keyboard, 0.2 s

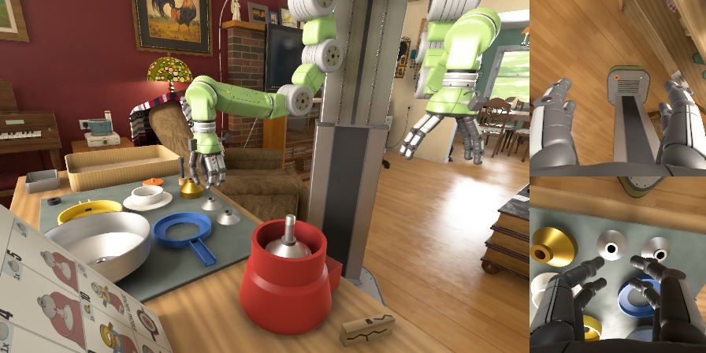R -161 293 751, 1 100 -1, 73 -2 -69, 36, tips 18 -26 147, 18 26 147, -18 26 146, -18 -26 147. L 416 150 607, 0 100 0, -99 0 13, 126, tips 18 74 147, 18 -74 147, -18 -74 147, -18 74 147. Base. Camera 395, 1 34 94, 100 -4 0

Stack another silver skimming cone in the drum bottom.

R> a5 f17 w6
